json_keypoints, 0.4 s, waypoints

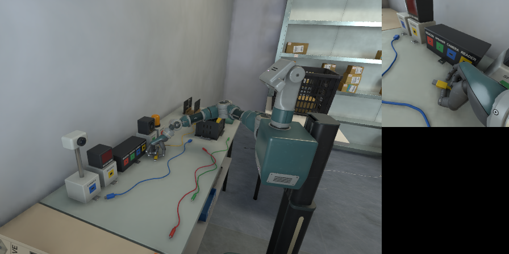R 608 -180 4, -10 47 -87, 98 21 0, 14, tips 17 26 106, 17 68 108, 6 43 74, -10 40 66, -21 39 59. Base. Camera 297 780 630, 12 -91 -39, -99 -15 5
{"arm": {"points": [620.0, -236.9, 108.6, 591.3, -183.6, 3.6, 624.8, -176.4, 3.6], "thumb": [17.0, 26.2, 106.4], "index": [17.1, 67.8, 107.9], "middle": [6.1, 43.1, 74.4], "ring": [-10.0, 39.7, 66.4], "little": [-21.0, 39.4, 59.2]}, "base": [0.0, 0.0, 0.000]}

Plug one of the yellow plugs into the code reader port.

{"arm": {"points": [619.0, -231.6, 99.8, 590.1, -178.3, -5.2, 624.2, -171.0, -5.1], "thumb": [17.0, 25.8, 106.3], "index": [16.9, 67.1, 107.4], "middle": [6.1, 43.2, 74.7], "ring": [-9.5, 39.9, 66.3], "little": [-20.7, 39.4, 59.2]}}
